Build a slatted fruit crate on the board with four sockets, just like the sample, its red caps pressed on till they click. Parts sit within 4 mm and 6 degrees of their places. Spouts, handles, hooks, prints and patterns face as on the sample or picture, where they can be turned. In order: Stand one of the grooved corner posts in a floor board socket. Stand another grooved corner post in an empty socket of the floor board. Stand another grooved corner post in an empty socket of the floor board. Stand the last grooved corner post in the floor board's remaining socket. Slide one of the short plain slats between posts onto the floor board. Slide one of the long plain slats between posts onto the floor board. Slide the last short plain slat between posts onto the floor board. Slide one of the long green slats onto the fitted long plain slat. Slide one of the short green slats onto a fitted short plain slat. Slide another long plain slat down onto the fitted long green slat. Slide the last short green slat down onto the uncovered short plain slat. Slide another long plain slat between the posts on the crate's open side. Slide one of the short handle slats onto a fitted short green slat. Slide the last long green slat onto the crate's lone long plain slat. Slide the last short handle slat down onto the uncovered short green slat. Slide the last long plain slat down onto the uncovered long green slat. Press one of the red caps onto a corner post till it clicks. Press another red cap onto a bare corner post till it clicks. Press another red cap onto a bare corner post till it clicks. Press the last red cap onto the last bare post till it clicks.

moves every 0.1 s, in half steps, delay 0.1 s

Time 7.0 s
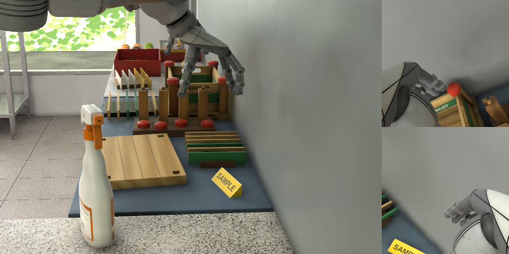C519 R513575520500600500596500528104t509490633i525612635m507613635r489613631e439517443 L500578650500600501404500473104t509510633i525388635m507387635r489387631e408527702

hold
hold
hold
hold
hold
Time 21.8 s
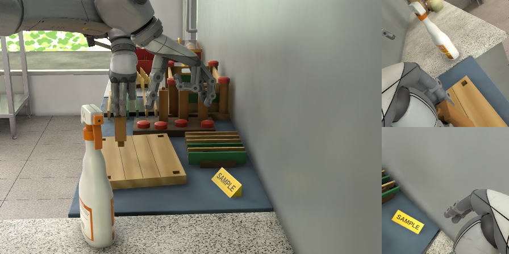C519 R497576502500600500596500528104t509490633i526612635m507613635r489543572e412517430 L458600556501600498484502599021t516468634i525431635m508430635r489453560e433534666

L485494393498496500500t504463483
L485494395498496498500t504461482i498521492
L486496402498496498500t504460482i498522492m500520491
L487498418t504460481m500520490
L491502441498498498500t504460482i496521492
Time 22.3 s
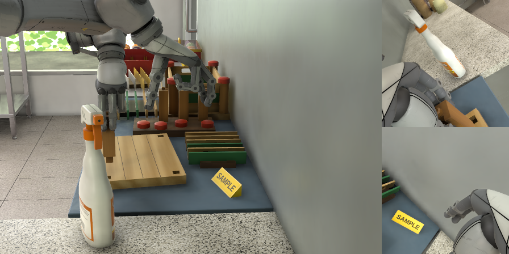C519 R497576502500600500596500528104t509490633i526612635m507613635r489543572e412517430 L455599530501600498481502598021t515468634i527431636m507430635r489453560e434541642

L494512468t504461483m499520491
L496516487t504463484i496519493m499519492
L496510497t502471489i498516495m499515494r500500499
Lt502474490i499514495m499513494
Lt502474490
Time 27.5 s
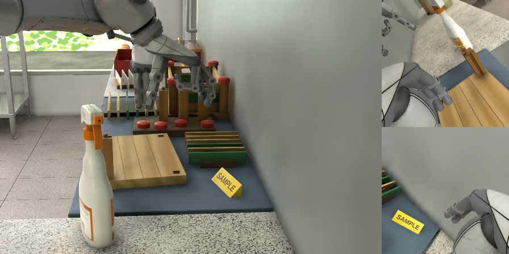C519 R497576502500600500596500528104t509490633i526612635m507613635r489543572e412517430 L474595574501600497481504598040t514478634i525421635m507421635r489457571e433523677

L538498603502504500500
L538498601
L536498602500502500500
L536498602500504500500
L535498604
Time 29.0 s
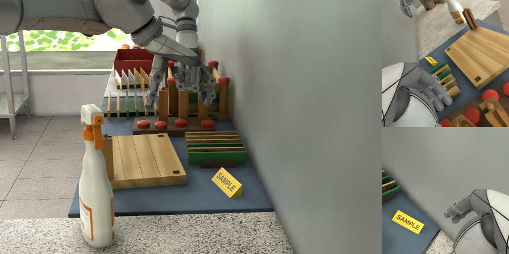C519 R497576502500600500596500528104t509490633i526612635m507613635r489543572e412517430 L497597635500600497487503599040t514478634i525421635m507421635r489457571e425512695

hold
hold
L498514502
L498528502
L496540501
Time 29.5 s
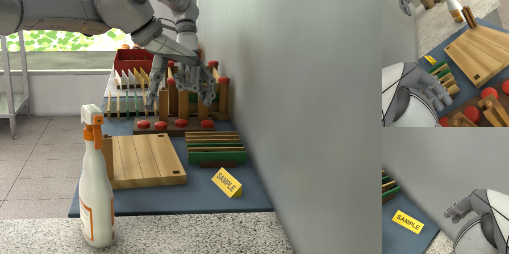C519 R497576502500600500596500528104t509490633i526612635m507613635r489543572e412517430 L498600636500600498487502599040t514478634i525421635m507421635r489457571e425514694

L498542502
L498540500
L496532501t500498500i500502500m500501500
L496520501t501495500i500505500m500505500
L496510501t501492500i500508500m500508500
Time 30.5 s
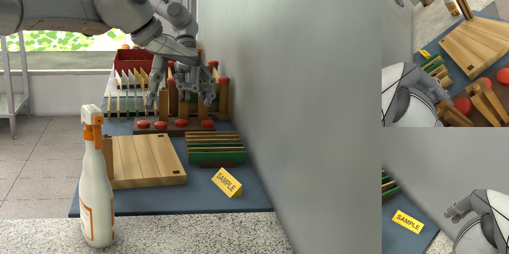C519 R497576502500600500596500528104t509490633i526612635m507613635r489543572e412517430 L498610635500600498487502599023t516468633i525429635m507429635r489457570e425521690

L496496501t504461482r500500497
L496484501t504462482i498523492m499521491r500500497e504488503
L496472501500498500500t504462482r500500497e502480509
L496464497500494500500t504462482r500500497e500476512
L495464493500488500500t504461482i496521492m498520491r500499497e497476516
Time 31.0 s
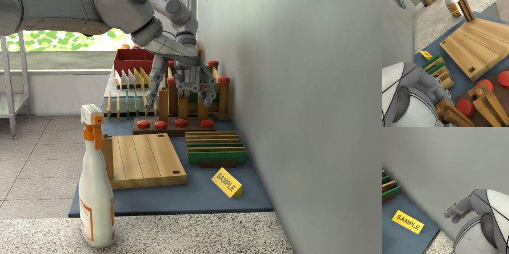C519 R497576502500600500596500528104t509490633i526612635m507613635r489543572e412517430 L497606635500600498485502599021t516468633i527431635m508430635r489456565e425517693

L490470480500472500500t504461481r500499497e494468523
L482478466500454500500t504461481r500499497e491462527
L479484458500446500500t504461481r500499498e485476524
L476488455498448500500t504461482e470522519
L474492452498446498500t504461482r500498499e451574513
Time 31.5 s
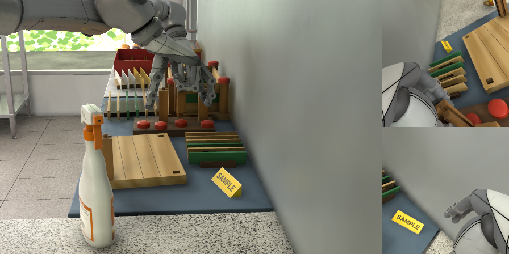C519 R497576502500600500596500528104t509490633i526612635m507613635r489543572e412517430 L494601627500600499450501587021t516467633i525430635m506430635r489455561e421512699

L477494451498440498500t504461481e440610497
L477496449498438498500t504461481
L479496449498436498500t504461481
L479496451500434498500t503461482
L479496451500434498500t503461482
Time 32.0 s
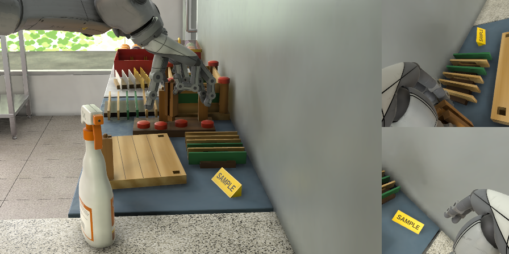C519 R497576502500600500596500528104t509490633i526612635m507613635r489543572e412517430 L488599613501600498412502547021t516467633i525430635m506430634r489453560e408540693

L479496451500436498500t503461482
L479496451502436498500t503461482e492576413
L478496453502438498500t503461482e501564407
L478498455502440500500t503461482e502556403
L480506464502452500500t503461482e501542417
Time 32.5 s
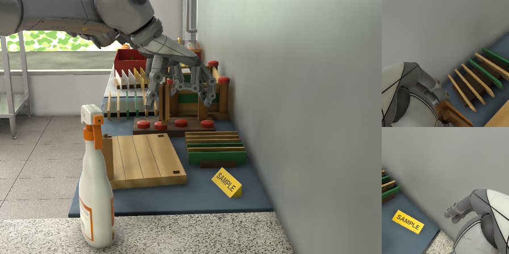C519 R497576502500600500596500528104t509490633i526612635m507613635r489543572e412517430 L483598600503600499400503493021t516467633i525430635m506430634r489453560e405559671

L486516477502470500500t503461482
L491518492t502461482
L496508501502496500500t502461482
Lt502461482
L498498502t502461482
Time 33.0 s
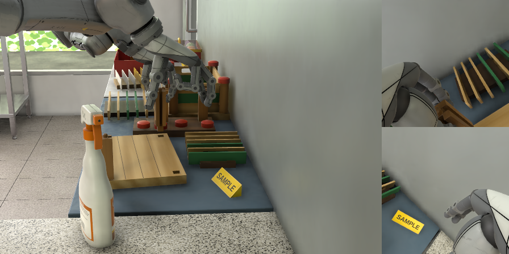C519 R497576503500600500596500528104t509490633i526612635m507613635r489543572e412517430 L482601597503600500402503479021t516467633i525430635m506430634r489453560e404563664

Lt502461482
L498502500t502461482
L500508502500502498500t502461482
L500512502500504498500t502461482
L500514502t501461482
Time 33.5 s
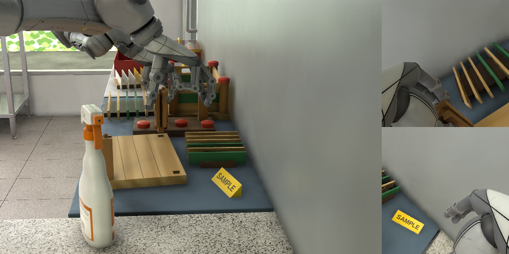C519 R497576502500600500596500528104t509490633i526612635m507613635r489543572e412517430 L482603597504600501402504481021t516467633i525430635m506430634r489453560e404563664

L500510502t501461482
Lt501461482
Lt501461482
Lt501461482
Lt501461482
L496500501498502500500t501461482
L496504501t501461482
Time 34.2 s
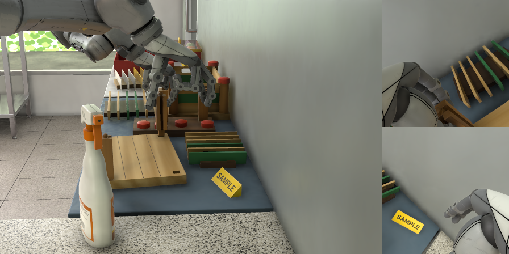C519 R497576502500600500596500528104t509490633i526612635m507613635r489543572e412517430 L483604597504600501402504481021t516467633i525430635m506430634r489453560e403563664

L496508501t500461482
L496512501t500461482
L496514501t500461482m500519491
L496518501t500462482
L498524502t500462482
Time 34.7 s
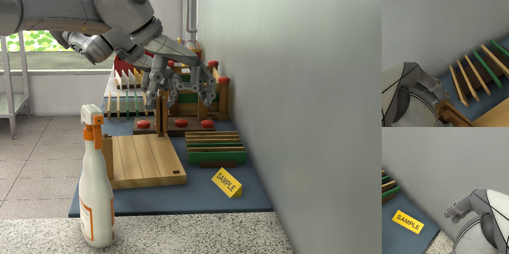C519 R497576502500600500596500528104t509490633i526612635m507613635r489543572e412517430 L482606597504600500402504482021t516467633i525430635m506430634r489453560e402563664

L498530502t500462482
L497534504t500461482
L497534504t500461482
L497528504t500461482
Lt505460481
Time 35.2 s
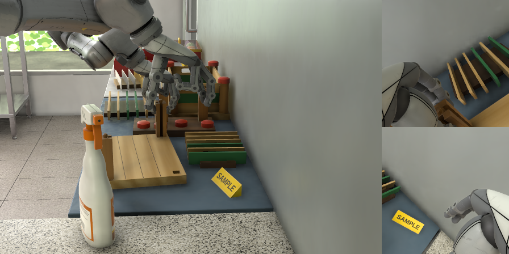C519 R497576502500600500596500528104t509490633i526612635m507613635r489543572e413517430 L483610597504600500402504482021t516468633i525430635m508431634r489453560e401564663

Lt505460481
L495522503t505461481
Lt504462483i498520493m498518493
R500494510500502500500 L495514503t502481494i499510497m499509497e501500504
R501486525t500502501i500499500 L495502503t500500501i499500500m501500500e505496505
R505486552500502500500t501506501i500496501m500496500 L497496504t500501500i499500500m501500500
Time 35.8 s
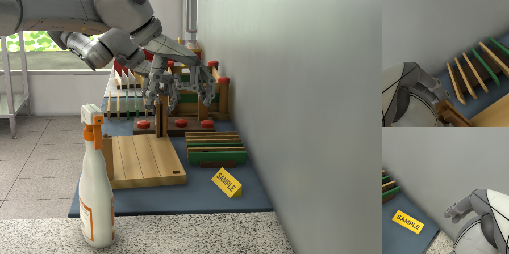C519 R497576503500600500596500528104t509490633i526612635m507613635r489543572e413517431 L482610597504600500402504482021t516467633i525430635m507430634r489453560e402564664

R508494579500504500500t501509501i500493500m500493500 Li500500499
R508504599500504500500t502510500i500491500m500490500 Lt500499499i500499500m500500499
R508510607500504500500i500490500m500490500 L495496503t500500499m500499500
R508516609500504500500i500490500m500489500 L496486501t499504500i500495500m500495500r500501501
R508516609500506498500t500502499i500490500m500489500 L498468502t499507500i501494500m499492500r500502505
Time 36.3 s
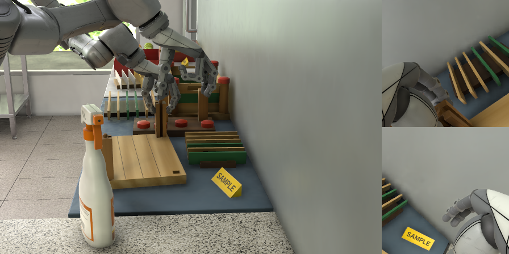C519 R500576526500600500597500524081t511503634i526599636m506600635r489543572e429537447 L482609597503600500402503482027t515471633i525427635m508427634r489453560e402564664

R508516607500506498500t501506500i500490500m500489500 L498452502t499506501m499494501r500503507
R510516608t501509500i500490500m500490500 L498442502t499503501i501498501m499498501r500502507
R510518608500504498500t502510500i500489500m500490500e553546599 L493444517t500500501m500501501r500501505e513484519
R510516608500504498500t502511500i500495500m500495500e548538601 L488454541t500501500m500501500r500500504
R508516609500504498500t502511500i500495500m500495500e544534604 L481464570500502500500i500499500m500499500
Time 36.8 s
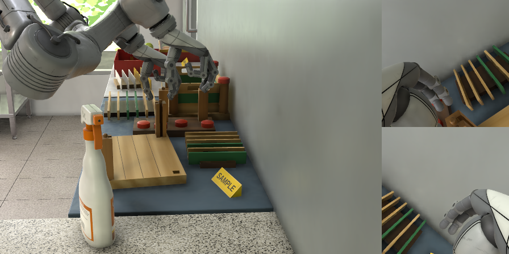C519 R503581551501600500598499520057t512511634i526584636m506585635r489543572e440549468 L482598598504600500402504482039t514477634i526422636m507421635r489456569e404562666

R508516609500506498500t500505499i500496499m500497499r500500499e537528605 L475472591500504502500t500501500m500499500
R508516609t501517497i499488498m500488497r500501497 L473478603500504502500
R508516607500504498500t500500501i500499500m500499500r501500500 L472482605500504502500
R509516605500506500500t500501501i500501501m500500501 L472484605e447464586
R511516606t499495501i501506501m500505502r500500502 L472482605500502502500
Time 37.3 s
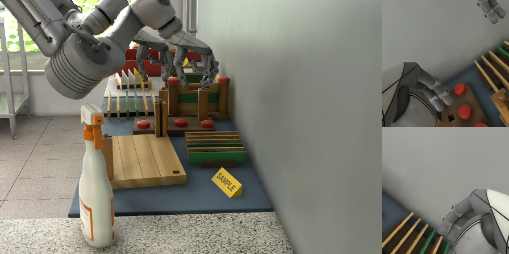C519 R507586583501600500599499515034t514525634i525575635m506576634r489543570e451557501 L476591624503600499401503485041t514478634i526421636m507421635r489456571e391554690

R511516606500504498500i500503500 L472482605500502502500
R511518606500504498500e515492603 L472482605502504502500
R511516606502506498500e513486602 L472482605502504502500
R509516603502506498500e509484603 L473482603
R510516601e505482605 L473484599500502502500
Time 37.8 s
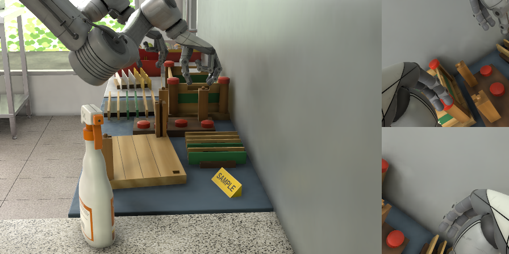C519 R510591609501600499599499511040t514523634i525579635m506579636r489544572e454556523 L469587649501600500401501487041t514478634i526421636m507421635r489456571e378543706

R510516601503504496500e501476604 L477484591
R510514589503504496500 L482486574500502500500
R509512571502504498500 L487488550
R506512544 L491494527
R504516521
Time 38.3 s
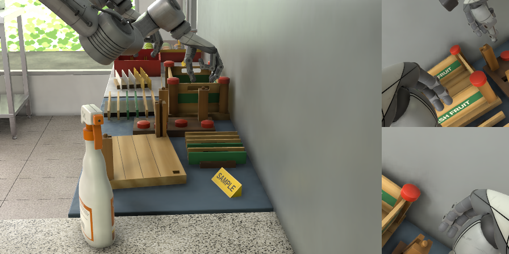C519 R513595635502600499600498507040t514523634i525579635m506579636r489544572e454549551 L464583672501600499401501489041t514478634i526421636m507421635r489456571e363529718

R501514504 L498496498502500500500
hold
hold
R498498498
hold
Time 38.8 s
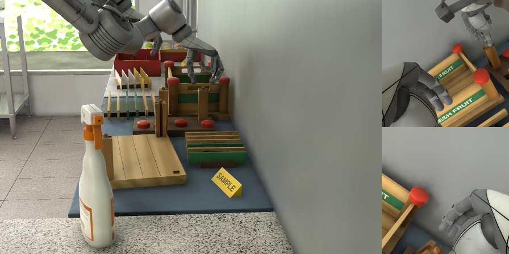C519 R513598637502600500600498507040t514523634i525579635m506579636r489544572e453549552 L464583673501600500401500489041t514478634i526421636m507421635r489456571e363528719

hold
hold
R501498494 L500498492
hold
hold
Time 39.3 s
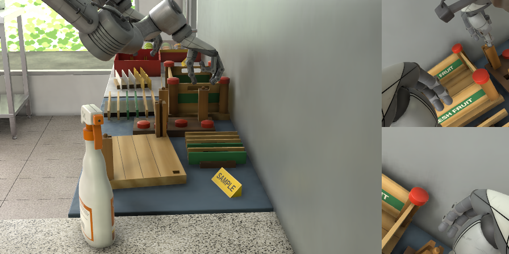C519 R513598637502600500600498507040t514523634i525579635m506579636r489544572e453549552 L464583672501600500401500489041t514478634i526421636m507421635r489456571e364529718

hold
R497512495500502500500
R495528495498502498500
R497538495
R499542496
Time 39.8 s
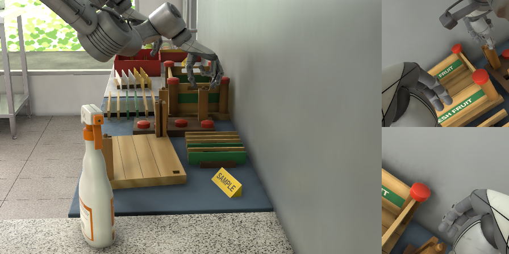C519 R513602637503600499600497506040t514523634i525579635m506579636r489544572e452550552 L464583672501600500401500489041t514478634i526421636m507421635r489456571e364529718

R499538496
R496530497502500500500t500502500i500499500m500498500
R498518498t501505500i500495500m500494500
R498510498t501508500i500492500m500491499
R498502498t502510500i500490500m500490499
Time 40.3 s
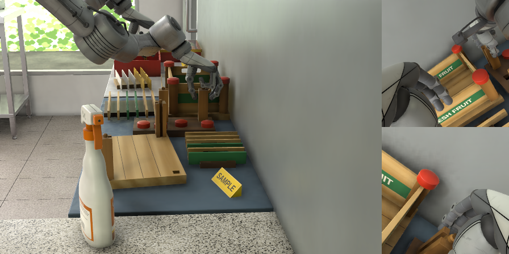C519 R513610637503600500600497506030t515527634i525575635m506574635r489544572e449552554 L464583672501600500401500489041t514478634i526421636m507421635r489456571e364529718

Rt501509500m500495500
Rt500500499i500500499m501500500
Rt501516495i499493498m500493497r500500498
Rt503532488i498485495m499484493r500500497
R498496498t505542481i497479493m499479490r500500497
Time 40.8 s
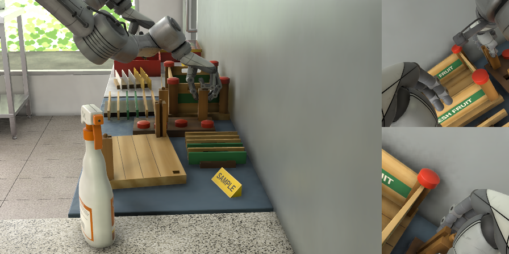C519 R513611637503600500600497506024t515531634i526571635m507571635r489544570e449552554 L464583672500600500401500489041t514478634i526421636m507421635r489456571e364529718

R498486498t505540481r500500497e510490502
R498472498t505541481i497478492m499478490r500500497
R497464495500498500500t505541481r500500497
R496464487500494500500t505541481r500500497 L501498496
R493468462500484500500t505541481r500501497 L505492485500502500500
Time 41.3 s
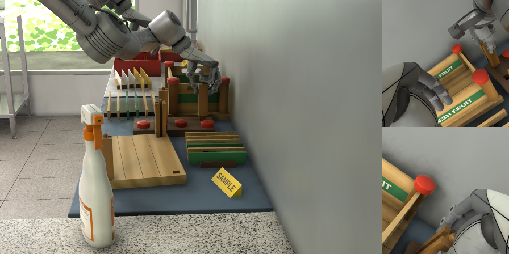C519 R513604636503600500600497508022t515532634i526570635m508570635r489544565e452551551 L464583672501600500401500489041t514478634i526421636m507421635r489456571e364529718

R489476437500472500500t505541480r500501497 L512490468
R486484412500462500500t505541480r500501497 L525502442e549528479
R483490397500454502500t505541480e520508359 L535516421500502498500
R482494391500450502500t505541480r500501498e519496353 L539528410
R481494393500448502500t505541481r500502499e515484354 L540534408500502498500
